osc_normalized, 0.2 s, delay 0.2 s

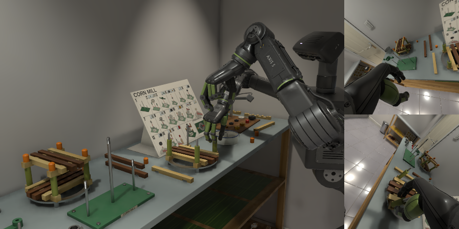R 404 -28 98, 3 -1 -100, 61 79 1, 29, tips 15 24 124, 23 64 125, 5 71 125, -10 42 58, -22 40 52. L 386 289 307, -1 1 -100, -100 -10 1, 33, tips 15 -23 125, 24 -71 125, 6 -71 125, -10 -40 66, -22 -39 59. Base. Camera 360 1259 545, 16 -95 -26, -99 -16 -2

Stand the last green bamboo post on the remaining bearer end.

[0.002, -0.011, 0.149, -0.001, 0.001, -0.015, 0.11, 0.000, 0.000, 0.000, 0.000, 0.000, 0.000, 0.000, 0.000, 0.000, -0.005, 0.000, 0.017, 0.000, -0.003, 0.022, 0.000, 0.000, 0.000, 0.000, 0.000, 0.000, 0.31, 0.000, 0.000, 0.000, 0.000, 0.000, 0.000, 0.000, 0.000, 0.000, 0.000, 0.000, 0.000, 0.000, 0.000, 0.000, 0.000, 0.000, 0.000]
